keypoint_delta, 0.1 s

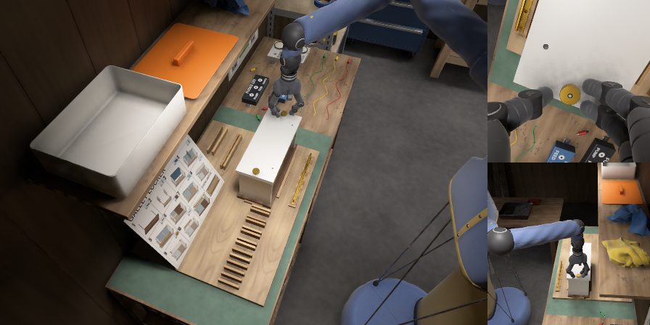R 162 1099 1115, 0 100 0, -100 0 3, 35, tips 0 -31 177, 15 26 178, -15 26 178. Base. Camera 1332, -1 79 61, 100 1 0

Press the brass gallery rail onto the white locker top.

R500499500492499523509500481t500503500i500500500m500500500 B500500500
